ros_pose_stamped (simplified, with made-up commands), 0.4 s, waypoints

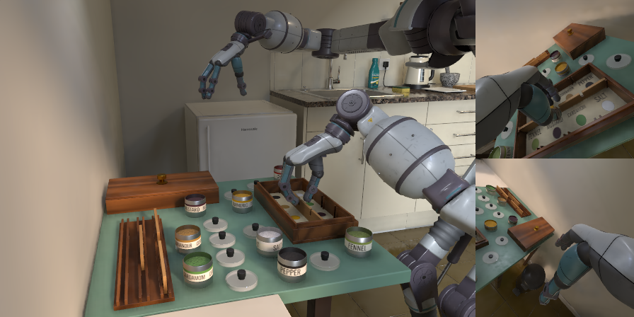R 659 -417 1052, 1 0 -100, 94 34 1, 119, tips 21 -14 152, 30 130 154, 6 130 155. L 562 3 832, 5 0 -100, -100 2 -5, 17, tips 21 -39 153, 34 -76 154, 9 -76 155. Base. Camera 940 857 1196, -23 -93 -28, -97 25 -1
right_pose: {position: {x: 0.6594, y: -0.4168, z: 1.0524}, orientation: {x: 0.573, y: 0.819, z: 0.003, w: 0.001}}
right_gripper: {position: 0.1190}
right_thumb: {thumb_x: 0.0214, thumb_y: -0.0136, thumb_z: 0.1519}
right_index: {index_x: 0.0299, index_y: 0.1296, index_z: 0.1536}
right_middle: {middle_x: 0.0058, middle_y: 0.1303, middle_z: 0.1545}
left_pose: {position: {x: 0.5622, y: 0.0027, z: 0.8325}, orientation: {x: -0.699, y: 0.714, z: -0.019, w: 0.019}}
left_gripper: {position: 0.0172}
left_thumb: {thumb_x: 0.0213, thumb_y: -0.0388, thumb_z: 0.1527}
left_index: {index_x: 0.0336, index_y: -0.0765, index_z: 0.1544}
left_middle: {middle_x: 0.0091, middle_y: -0.0763, middle_z: 0.1546}
base: {forward: 0.0000, left: 0.0000, turn_left: 0.000}

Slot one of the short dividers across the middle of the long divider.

right_pose: {position: {x: 0.6595, y: -0.4170, z: 1.0525}, orientation: {x: 0.573, y: 0.819, z: 0.003, w: 0.001}}
right_thumb: {thumb_x: 0.0212, thumb_y: -0.0135, thumb_z: 0.1519}
right_index: {index_x: 0.0300, index_y: 0.1295, index_z: 0.1536}
right_middle: {middle_x: 0.0057, middle_y: 0.1302, middle_z: 0.1545}
left_pose: {position: {x: 0.6191, y: 0.0018, z: 0.8797}, orientation: {x: -0.699, y: 0.714, z: -0.018, w: 0.018}}
left_gripper: {position: 0.0176}
left_thumb: {thumb_x: 0.0214, thumb_y: -0.0384, thumb_z: 0.1527}
left_index: {index_x: 0.0336, index_y: -0.0762, index_z: 0.1544}
left_middle: {middle_x: 0.0091, middle_y: -0.0764, middle_z: 0.1546}
base: {forward: -0.0001, left: 0.0000, turn_left: 0.000}
